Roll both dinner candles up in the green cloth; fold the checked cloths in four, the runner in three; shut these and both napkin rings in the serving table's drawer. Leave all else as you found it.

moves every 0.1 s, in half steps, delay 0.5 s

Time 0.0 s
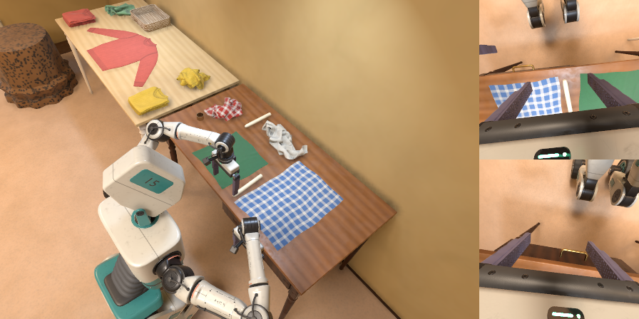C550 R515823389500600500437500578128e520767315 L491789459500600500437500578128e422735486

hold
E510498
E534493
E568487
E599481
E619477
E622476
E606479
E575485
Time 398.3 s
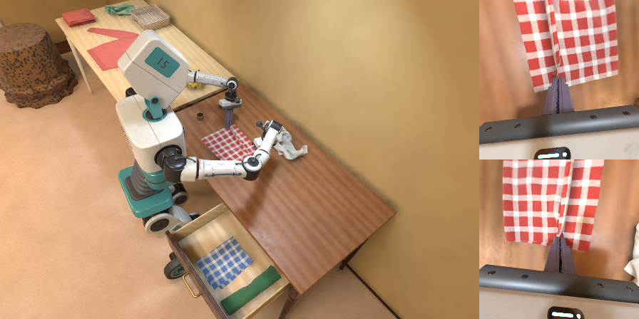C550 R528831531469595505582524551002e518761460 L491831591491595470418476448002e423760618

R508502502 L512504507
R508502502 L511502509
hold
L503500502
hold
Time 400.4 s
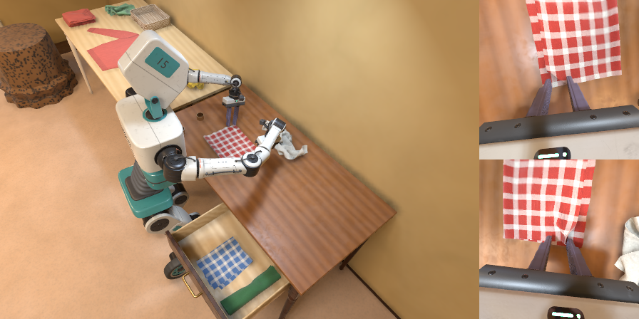C550 R532829533469595505582524551035e517759464 L496829595491595470418476448035e427759615

R500500500
R498500499500502500500 L501500498
R483496497498512496500 L505494491504488505500
R466490495494524494500 L511488485507476508500
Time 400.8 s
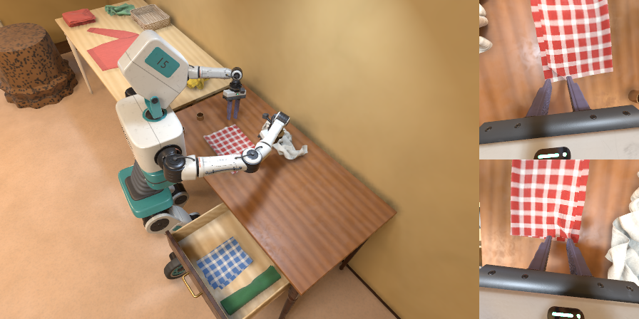C550 R535819533469595505582524551035e518755465 L497819598491595470418476448035e428754615

R458486492493530492500 L514486480507470508500
R459486495493532492500 L514488480507470508500
R458488497495532493500 L513490482508470509500
R458490497495532493500 L514492480509470508500
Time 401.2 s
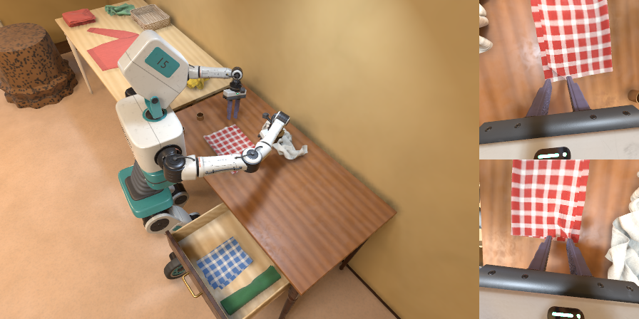C550 R535819533469595505583524551035e518755465 L497819598491595470418476448035e428754615

R458492497495532493500e503486483 L514492480508470507500
R459494500497530494500e502486485 L515494478508468507500
R461496501497530494500 L515496478507468508500
R460496502497532494500 L515498478507470508500
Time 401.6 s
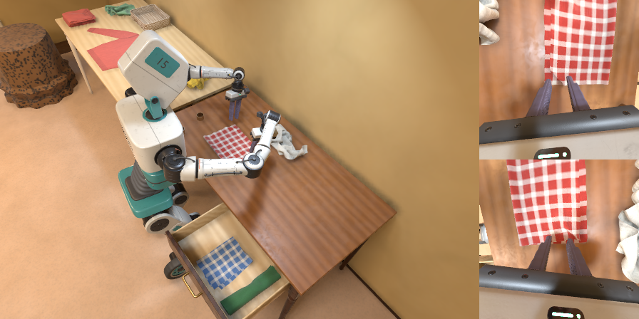C550 R526816532477597507594520529035e519753455 L500816593491596473434474430035e432752612

R460496505499532495500 L515498481508470507500
R460498505499532493500 L515498481508468507500
R459500504499532493500 L517500478508468507500
R458502506499532493500 L518502476508468507500
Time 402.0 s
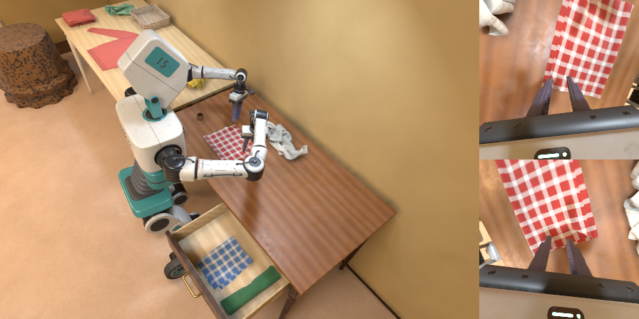C550 R517815532485598508599515506035e520751451 L503815589491597477454476415035e435750609

R456502509499532495500 L518504476509466508500
R454504513499534495500 L519508474508466509500
R454506513501534494500 L520510472507466508500
R454508513502534492503 L520512472508466507503
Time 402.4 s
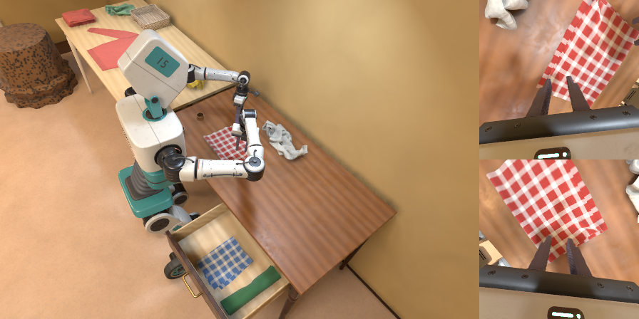C550 R509814532492599510598510485035e520750451 L506814585490597480474478406035e438749607

R454508513502534492500 L522512473510466506500
R455508514503532495500e494494538 L519514474509466508500
R461510512503530495500 L517516478508466507500
R468510512503530495500 L516516479509468505500
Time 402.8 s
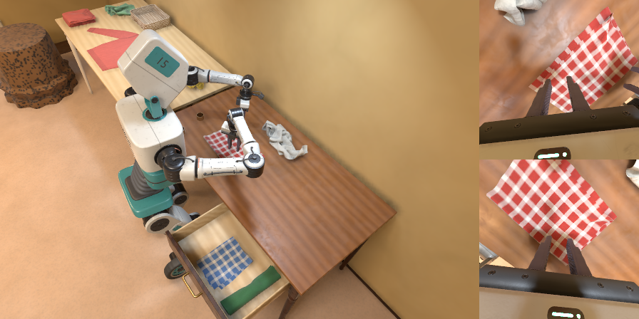C550 R499815534500599510592504461035e520749455 L510815580489598484500483401035e443749600

R473510510503528495500 L514516483509472505500
R479512509505524496500 L511518485507474504500
R483514509504518498500 L508518491505480503500
R487516506503512499500 L506520494503488502500
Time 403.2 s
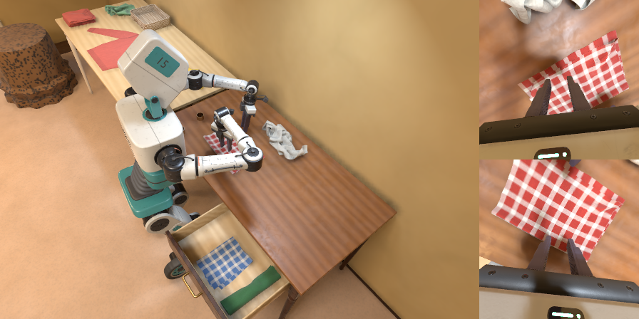C550 R489816537508599511580501439038e519748463 L515818574487598487526491404038e449749592

R490520506501508498500 L506524494502492501500
R493524505501506498500 L506526494502492501500
R494526503502506501500 L505528496502492501500
R496524502502506501500 L504528498501494498500
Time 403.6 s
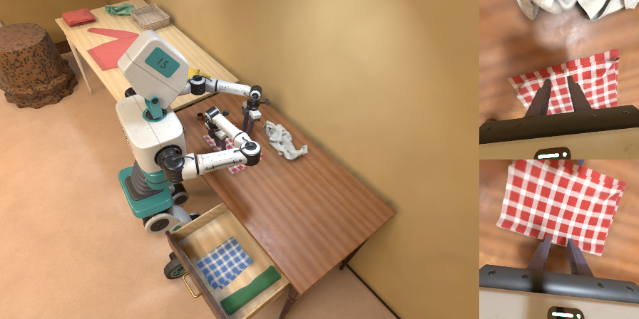C550 R483819539514598511565499424038e517749470 L518822570486598489547497412038e453751585

R500516500 L503518499
L499506502500500500500
L500500500
hold
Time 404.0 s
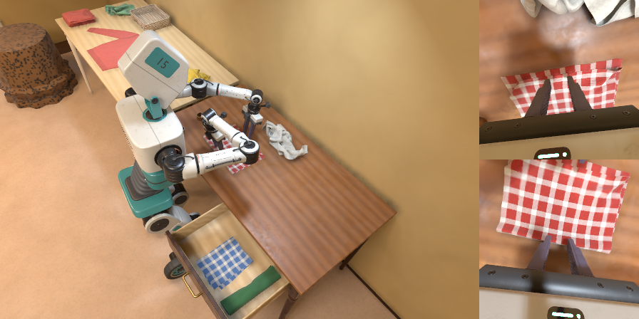C550 R481823541516598511560499420038e516751473 L519827569485598490554500416038e455754581

R500500500
R499506502 L500504500
R499512502 L503506499
R499516502 L503508499
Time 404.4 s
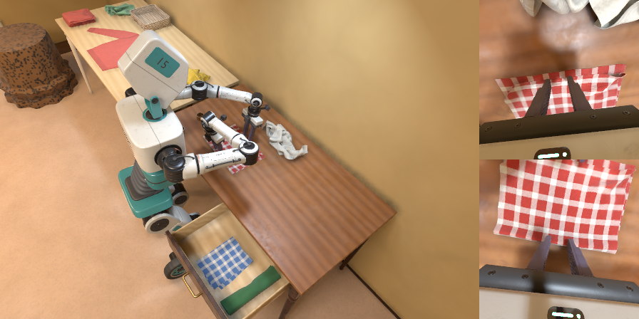C550 R481827541516598512557500418038e515753474 L519831568485598490557500418038e455756580

R501516503 L501508498
R501516503 L500508500
R499516502 L500508500
R499516502 L500508500
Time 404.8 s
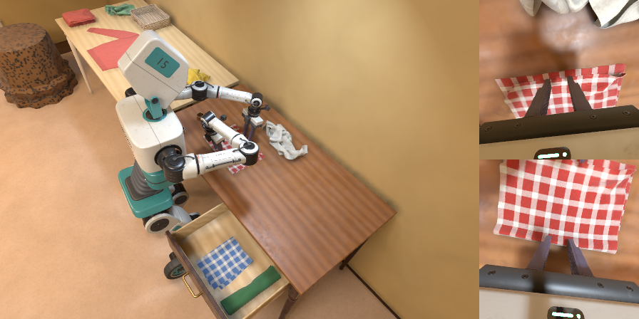C550 R481827541516598512557500418038e515754474 L519831568485598490556500417038e455756580

R499514502 L501508498
R499508502
hold
R500500500 L500500500
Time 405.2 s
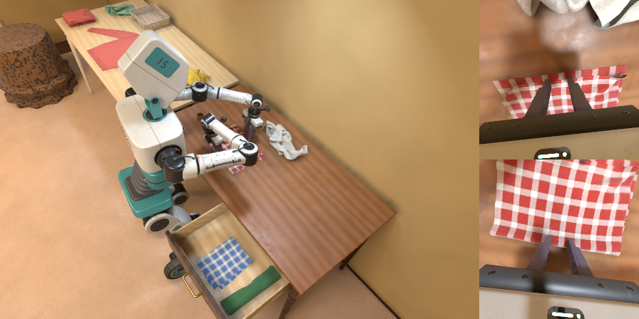C550 R481831542516598512557500418038e515756474 L520833568485598490556500417038e455757578

hold
hold
R500504500 L500502500
R502506501 L498506499
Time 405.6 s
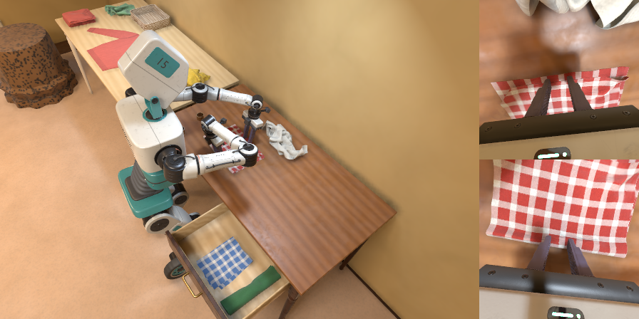C550 R480833542516598512557500418038e515757475 L520834568485598490557500418038e455757578

R502506501 L498508499
R502506501 L498508499
R500506500 L498510499
R502508501500500500493 L498508499500500500492
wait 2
